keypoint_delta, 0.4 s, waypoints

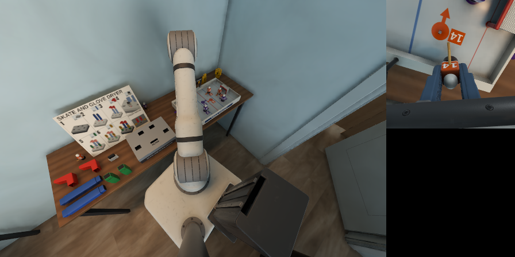R -63 691 751, 0 100 0, -45 0 -89, 23. Base. Head -49 58. Camera 1584, 0 85 53, 100 0 0

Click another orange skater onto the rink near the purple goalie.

R533509494495500475503500524 B500500500
